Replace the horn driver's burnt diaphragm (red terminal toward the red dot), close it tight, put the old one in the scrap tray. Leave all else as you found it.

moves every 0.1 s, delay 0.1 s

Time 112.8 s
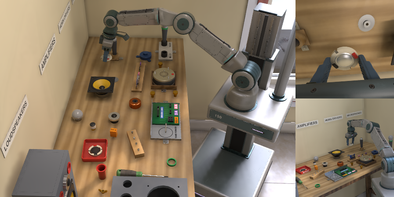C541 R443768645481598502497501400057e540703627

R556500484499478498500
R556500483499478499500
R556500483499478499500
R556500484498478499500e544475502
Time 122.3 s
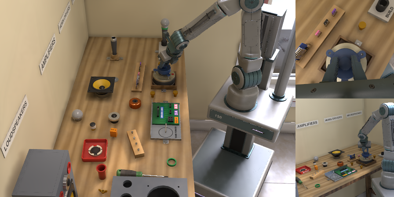C541 R516767626473588540582500557026e600660596

R500509500
R500509500e495503514
R500508500
R501507500
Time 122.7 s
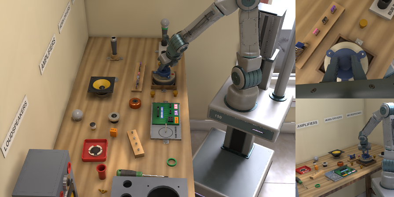C541 R516771626473588540582500557026e598661601

hold
hold
R500502500
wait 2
R500502500500500500516
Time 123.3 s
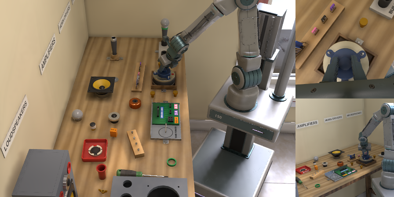C541 R516772626472587540582500557026e597661603

hold
hold
hold
R500498500
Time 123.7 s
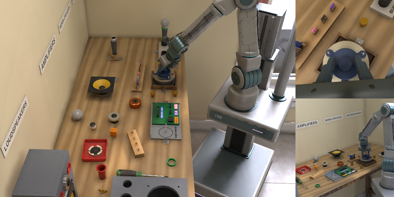C541 R516773626472587540582500557042e597662604

R500493500
R500487502499499499500
R499484513497493493500
R497484526495486488500
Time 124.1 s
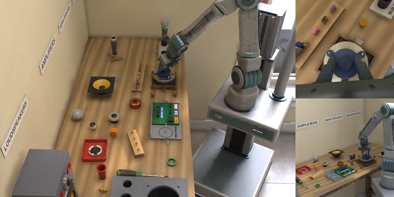C541 R516770626473588539582500557042e599661601

R496491539492480485500e500508546
R495498547491476483500
R495503552489474484500
R495508549488474485500
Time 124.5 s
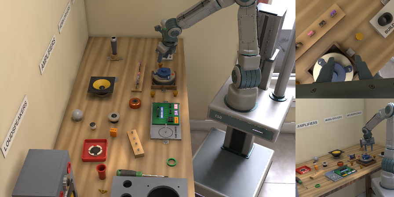C541 R514765641483596524563492577042e599664618

R498521536488475487500
R499533522489477489500
R499531510493485493500
R500520503497493497500
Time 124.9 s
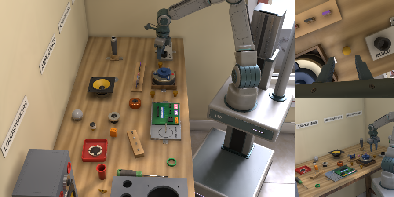C541 R513773656498600503531498595042e595680647

R501509500
R500503500
hold
hold
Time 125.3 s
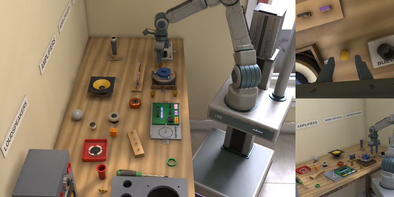C541 R513779657500600500525500597042e592684651

R500503500
R501508500
R501514500
R500517500
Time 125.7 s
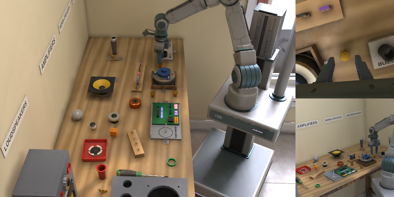C541 R513780657500600500525500597042e592684652

R500515501
R500510500
R500505500
hold
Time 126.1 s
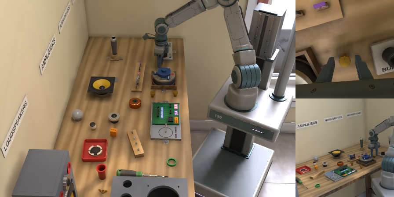C541 R513786657500600500525500597042e590686653

hold
hold
R500500500500500500460
R500500500500500500460
R500500500500500500460
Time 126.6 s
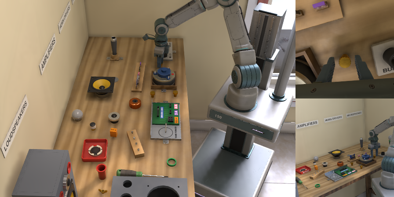C541 R513787658500600500525500597042e590687654

R500500500500500500490
R500496500500500500490
R500491499500501500490
R501481498500505500500
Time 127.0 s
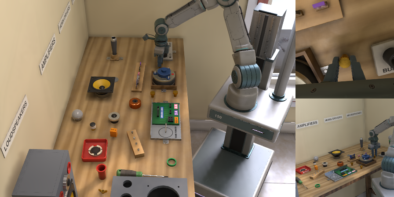C541 R513786658500600500525500597023e590686653

R502469495500511500500e510485486
R504459489500518500500e512479477
R507455483500524500500e513473468
R511462474500528500500e513471461
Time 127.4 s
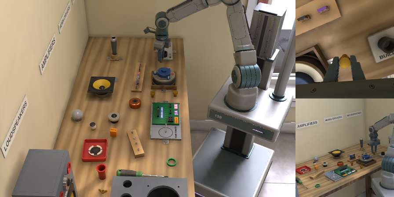C541 R514775655500600500539500592023e594680647

R516476464500529500500
R518491459500527500500
R517501461500524500500
R512508473499518500500
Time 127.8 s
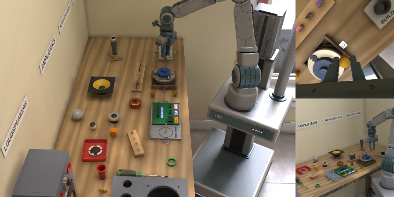C541 R520764642500600501573500569023e599669629

R506512487499510500500
R501511496
hold
R500501500500500500500
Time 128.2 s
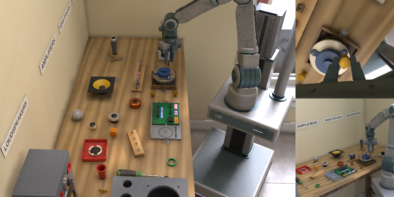C541 R523768634500600500583500555023e599666623

hold
hold
R500505500
R500509500
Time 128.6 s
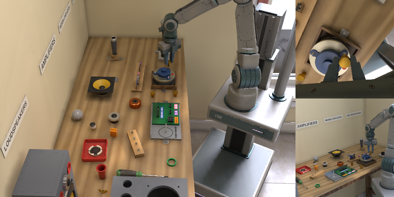C541 R523768634500600500584500555023e599666624

R499511500
R500509500
R500506500
hold
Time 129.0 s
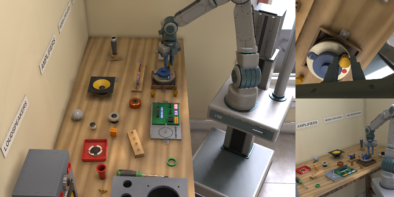C541 R523773634500600500583500555023e597667626

hold
hold
R500500500500503500500
R500500500500515500500
R500500500500530500500
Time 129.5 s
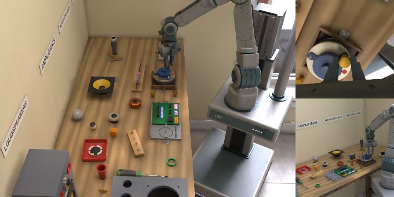C541 R523773634500600500584500554023e597667626

R501500500500543500500
R501500500500551500500e496496486
R501500500500554500500
R501500500500554501500
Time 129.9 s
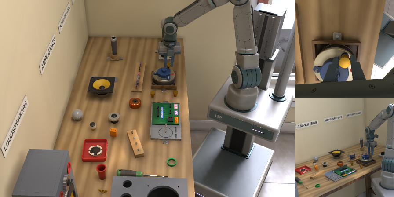C541 R523773634500600500600500500023e595666621

R501500500500555501500
R501500500500555501500
R501500500500555501500e498498493
R501500500500554501500
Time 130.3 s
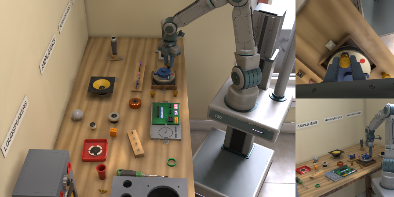C541 R523773634500600500570500428023e593664615

R501500500500554501500
R501500500500555500500
R501500500500555500500
R501500499500555501500
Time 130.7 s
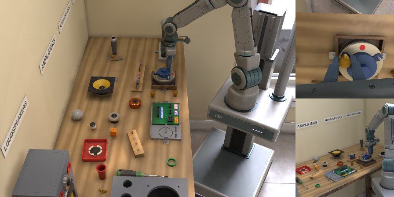C541 R523773634500600500498500400023e592664612

R500500499500555501500
R500500499499555501500e499500497
R500499499499554500500
R500499500499554501500
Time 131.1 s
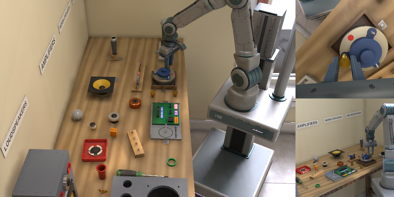C541 R523773634500600501427500432023e591663609

R500499500499555501500
R500499500499555501500
R500499500499555501500
R500499500500555501500e500500499
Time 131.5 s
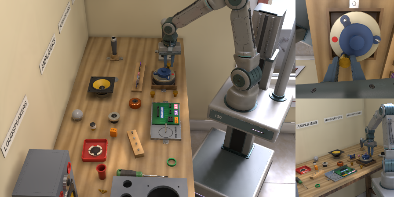C541 R523773634500600500400500504023e590663607

R500499500500555501500
R500499500500553501500
R500499500500548501500
R500499500500539501500
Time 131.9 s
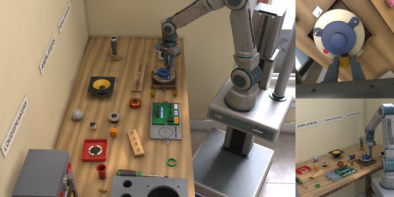C541 R523773634501600500433500574023e589663607

R500499500500523501500
R500499500500509501500
hold
hold
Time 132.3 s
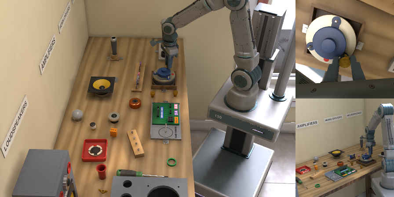C541 R523773634500600500464500593023e589663606

R500499500500500500510
hold
R500500500
hold
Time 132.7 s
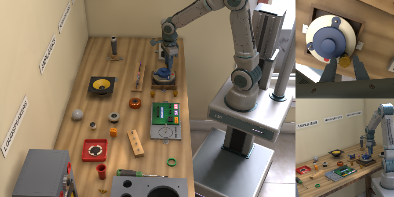C541 R523773634500600500465500594033e589663606

R500500500500497500500
R500500500500484500500
R500500500500470500500
R500500500501457500500
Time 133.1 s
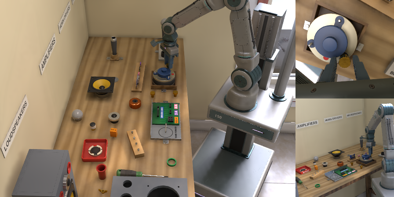C541 R523773634500600500451500587033e589663606

R500500500501449500500
R500500500500446500500e503500506
R501500500500446499500
R501500500500445499500
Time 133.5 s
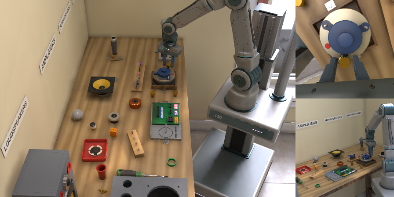C541 R523773634500600500405500532033e590663607

R500500499500445500500
R500500501500445500500e503501506
R500500501501445500500
R500500500501445500500
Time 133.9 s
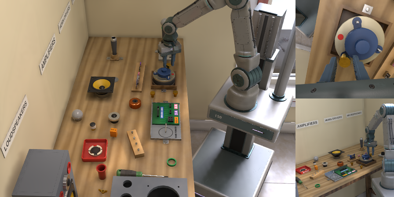C541 R523773634500600500411500454033e591664609

R500499499500446499500
R500500500500446499500e503501508
R500500501501445500500
R500500500501445500500
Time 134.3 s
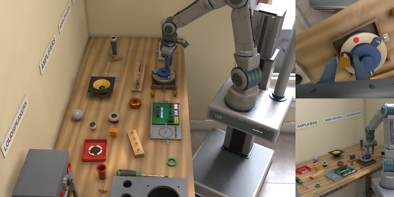C541 R523773634500600500470500405033e591664611

R500499499501445499500
R500500500500446499500e503501510
R500500501500446500500
R500500500500445500500
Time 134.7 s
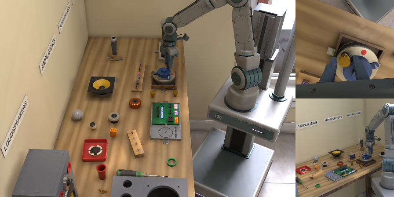C541 R523773634500600500547500412033e593664614

R500500499500445500500
R500500500500445499500e505503512
R500500501501446499500
R500500500501446500500e506504515
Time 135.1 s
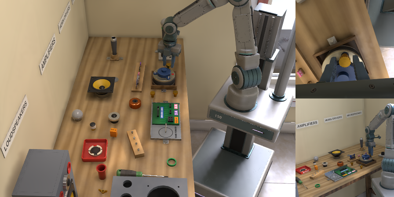C541 R523773634500600500596500472033e594665618

R500500499500446500500
R501500501500452500500
R500500500500461500500
R500500499500477500500
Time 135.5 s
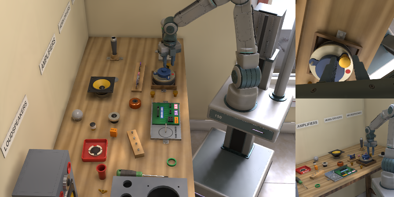C541 R523773634500600500590500543033e597667624

R500500500
hold
hold
R500500500500500500467
hold
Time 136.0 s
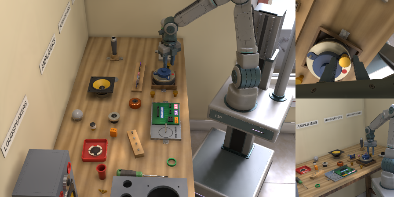C541 R523773634500600500583500555033e597667626

hold
hold
R500500500500509500500
R500500500500523500500
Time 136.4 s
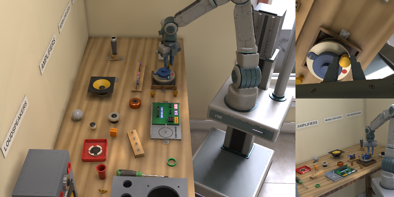C541 R523773634500600500584500554024e597667626

R500500500500537500500
R500500500500547500500
R500500500500553500500e496497488
R500500500500555501500
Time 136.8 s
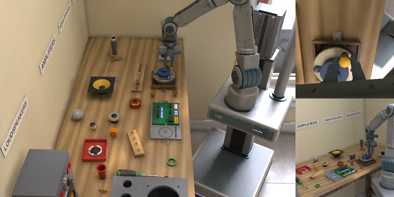C541 R523773634500600500600500500024e595666621

R500500500500555501500
R500499500500554501500
R500499500500554501500
R500499500500555501500
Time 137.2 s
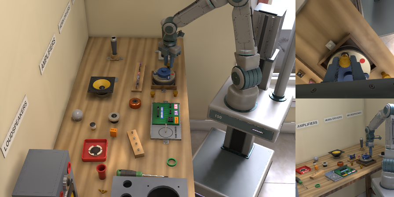C541 R523773634500600500570500429024e593665616

R500499500500555501500e498498495
R500499500500555501500
R500499500500555501500
R500499500500554501500
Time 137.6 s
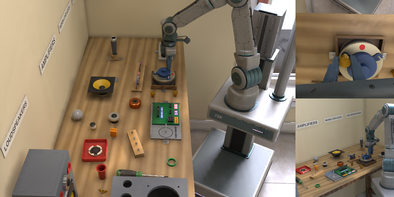C541 R523773634500600500498500400024e592664613

R500499500500554501500
R500499500500555501500
R500499500500555501500
R500499500500555501500e500500498
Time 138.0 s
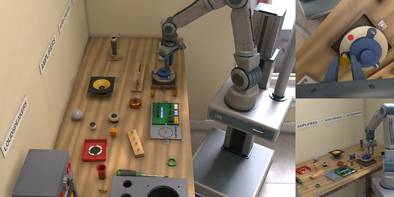C541 R523773634500600500427501432024e591663610

R500499501499555501500
R500499501499555501500
R500499501500555501500
R500499500500555501500
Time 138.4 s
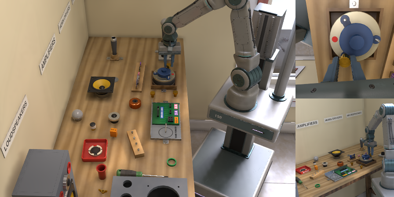C541 R523773634501600500400501504024e590663608

R500499500500554501500
R500499500500554501500
R500499501500551501500
R500499501500545501500e502500499
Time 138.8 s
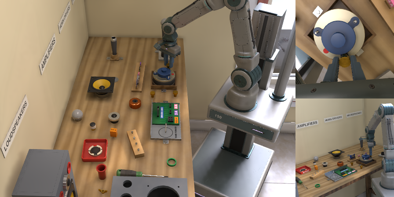C541 R523773634501600500433501574024e589663606

R500499501500532501500
R500499501500515501500
hold
hold
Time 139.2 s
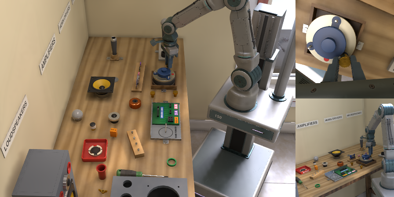C541 R523773634500600499464501593024e589663606

R500499500501500500510
hold
hold
hold
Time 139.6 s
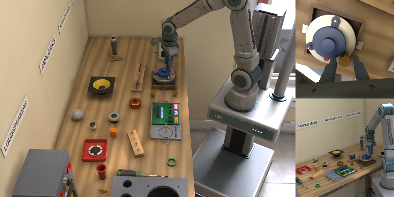C541 R523773634500600500465500594034e589663606

R500500500500497500500
R500500500500484500500
R500500500500470500500
R500500500500457500500
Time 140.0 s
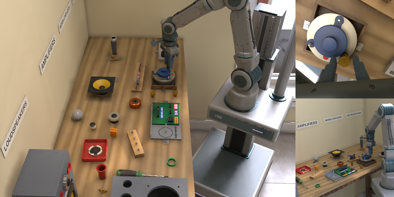C541 R523773634500600500451500587034e589663606

R500500500500449500500
R501500500500446500500
R500500500501445499500e502500506
R500500500501445499500
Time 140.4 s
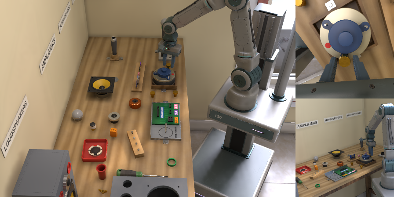C541 R523773634500600500405500532034e590663606

R500500501500446500500
R500500500500446500500
R500500500500445500500
R500500500501445499500e502501507
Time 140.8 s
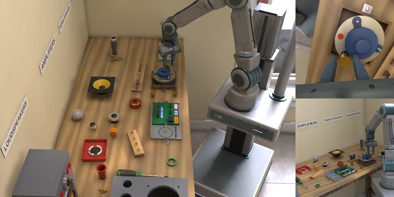C541 R523773634500600500411500455034e591663608

R500500500501445499500
R500500500500445499500
R500500500500446500500
R500500500500446500500
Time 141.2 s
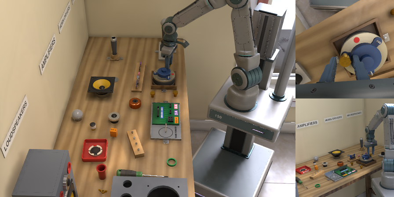C541 R523773634500600500470500405034e591664611

R500500500501445500500e504501508
R500500500501445500500
R500500500500446499500
R500500500500445499500
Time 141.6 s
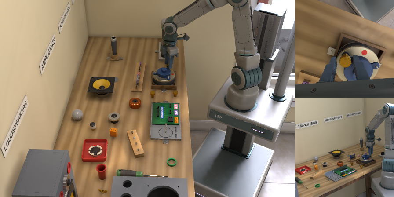C541 R523773634500600500547500412034e593664614

R500500500500445500500e505503511
R501500500500445500500
R500500500501446500500
R499500500501446500500e504503513
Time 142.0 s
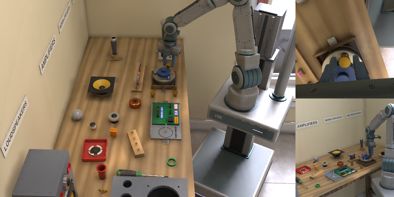C541 R523773634500600500596500472034e594665618

R500500500500447499500
R501500500500452499500
R500500500500461500500
R500500499500477500500
